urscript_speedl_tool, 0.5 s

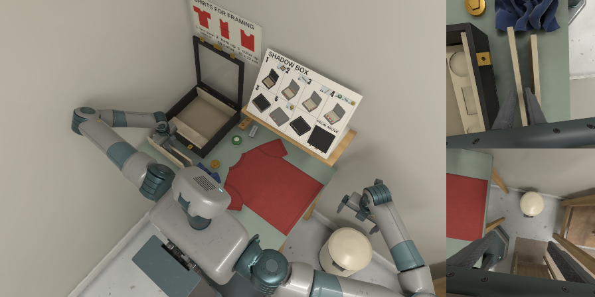R 411 1286 381, 0 100 0, 78 0 -63, 128. L -413 1494 872, 0 100 0, -62 0 -78, 23. Base. Camera 1565, -8 87 49, 100 9 0

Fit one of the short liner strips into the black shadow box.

speedl(in_tool([0.000, 0.000, 0.000, 0.00, 0.00, 0.00]), a=5) # right
rq_move(0) # right
speedl(in_tool([0.001, -0.002, 0.002, 0.00, 0.00, 0.00]), a=5) # left
rq_move(255) # left
set_base([0.000, 0.000, 0.000])
